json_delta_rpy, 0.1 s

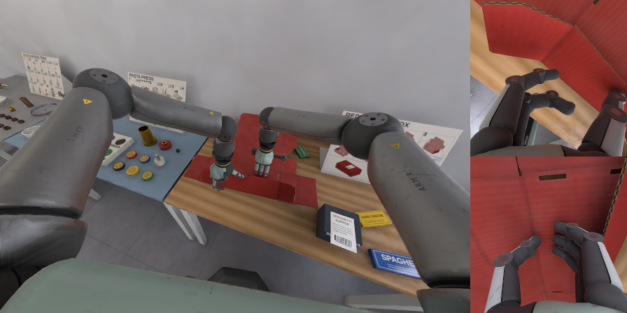R 612 -50 20, 2 -1 -100, -99 12 -2, 19, tips 0 -22 145, 23 17 146, 0 14 146, -23 12 146. L 487 129 40, -4 9 -99, 49 -86 -10, 65, tips 0 104 125, 23 6 137, 0 22 97, -23 0 140. Base. Camera 118 15 641, 67 9 -74, 14 -99 0

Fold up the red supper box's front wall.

{"right": {"grip": 0.08}, "left": {"position": {"x": 0.9, "y": 0.0, "z": -0.7}, "rotation": {"roll": -0.1, "pitch": 0.1, "yaw": 0.5}, "grip": 0.39, "thumb": {"thumb_x": 0.0, "thumb_y": -3.4, "thumb_z": 1.4}}, "base": {"forward": 0.2, "left": 0.0, "turn_left": -0.1}}
